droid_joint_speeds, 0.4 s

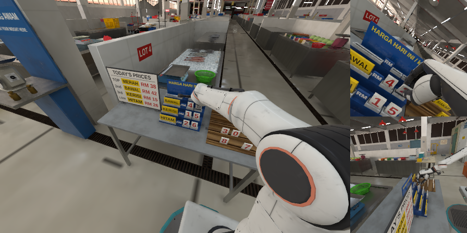R joints -28 8 105 -66 30 65, 694 253 162, 31 1 -95, 95 1 31, 3, tips 21 55 177, 34 79 178, 9 80 178, -15 60 80, -31 59 72. Torso joints 351. Base. Head 20 42. Camera 20 186 637, 70 26 -67, 34 -94 0

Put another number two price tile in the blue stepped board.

[0.00, 0.03, 0.02, -0.08, -0.03, 0.10, 1.00, 0.000, 0.000, 0.000, 0.000, 0.000, 0.000, 0.000, 0.000, 0.000, 0.000, 0.000, 0.000, 0.000, 0.000, 0.000, 0.000, 0.000, 0.000, 0.000, 0.00, 0.00]
